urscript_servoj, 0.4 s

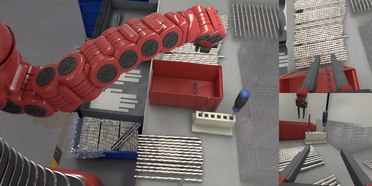R joints -30 3 28 18 -40 15 -90, 631 49 798, 46 88 -7, 89 -46 3, 80. L joints 3 38 18 -8 -37 -21 -119, 641 568 850, 4 45 -89, 100 -6 2, 26. Torso joints 543. Camera 492 -147 1642, -7 52 -85, 99 12 0
servoj([-0.5237, 0.0516, 0.4832, 0.3173, -0.6995, 0.2705, -1.5655]) # right
rq_move(0) # right
servoj([0.0453, 0.6627, 0.3181, -0.1377, -0.6505, -0.3646, -2.0737]) # left
rq_move(171) # left
set_torso([0.543])

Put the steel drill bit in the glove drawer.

servoj([-0.5210, 0.0520, 0.4821, 0.3179, -0.7041, 0.2707, -1.5631]) # right
servoj([-0.1274, 0.5882, 0.3857, -0.0448, -0.2873, -0.4710, -2.1954]) # left
